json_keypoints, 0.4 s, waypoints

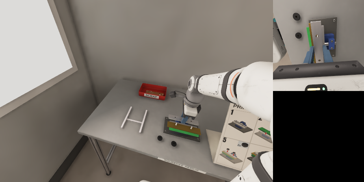R 426 14 127, 5 2 -100, 100 -6 5, 24. Camera 8 170 590, 78 18 -60, 23 -97 0
{"arm": {"points": [420.0, 12.2, 246.6, 404.0, 15.8, 125.7, 448.0, 13.0, 127.8]}}

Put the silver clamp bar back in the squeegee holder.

{"arm": {"points": [426.7, -1.7, 221.8, 407.6, 0.2, 101.8, 445.6, -2.3, 101.8]}}
